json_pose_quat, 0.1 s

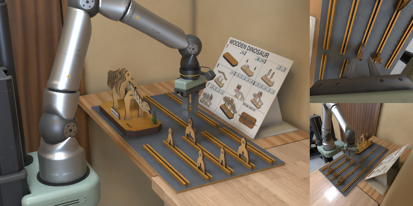R 480 -25 126, 0 0 -100, -91 -41 0, 34. Base. Camera -283 -1441 750, 38 86 -34, 91 -42 -3
{"arm": {"position": [0.480, -0.025, 0.126], "rotation": [0.001, 0.839, -0.544, 0.000], "gripper": 0.034}, "base": [0.000, 0.000, 0.000]}

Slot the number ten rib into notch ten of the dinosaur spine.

{"arm": {"position": [0.481, -0.026, 0.125], "rotation": [-0.001, 0.838, -0.546, 0.000]}}
